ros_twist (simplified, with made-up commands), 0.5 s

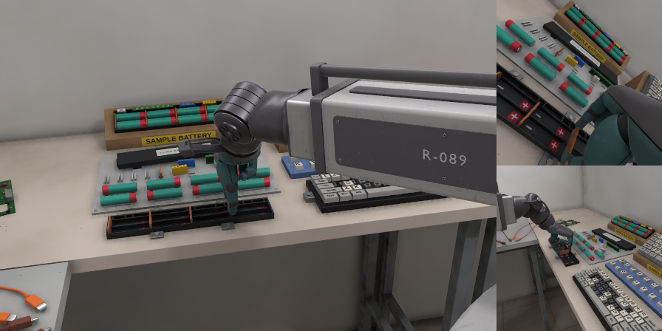R 623 172 26, 0 0 -100, 95 -31 0, 17, tips 15 20 122, 15 71 123, 7 33 70, -8 28 65, -17 31 57. Base. Camera -117 513 494, 80 -41 -44, -47 -88 -4

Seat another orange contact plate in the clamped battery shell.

twist: {linear: {x: 0.004, y: 0.000, z: -0.020}, angular: {x: -0.02, y: 0.00, z: 0.00}}
gripper: {position: 0.002}
thumb: {thumb_x: 0.000, thumb_y: 0.000, thumb_z: 0.000}
index: {index_x: 0.000, index_y: 0.000, index_z: 0.000}
middle: {middle_x: 0.000, middle_y: 0.000, middle_z: 0.000}
ring: {ring_x: 0.000, ring_y: 0.000, ring_z: 0.000}
little: {little_x: 0.000, little_y: 0.000, little_z: 0.000}
cmd_vel: {linear: {x: 0.000, y: 0.000}, angular: {z: 0.000}}
